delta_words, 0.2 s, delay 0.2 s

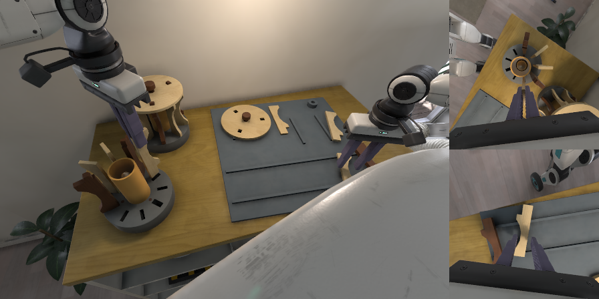R 361 481 349, 0 100 0, -99 0 14, 37. L -193 337 311, 0 100 0, -82 0 58, 7. Base. Head -32 50. Camera 534, 0 77 64, 100 0 0

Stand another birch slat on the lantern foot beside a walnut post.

R down 11 L down 21 tipaway 0 close 7 B500500500
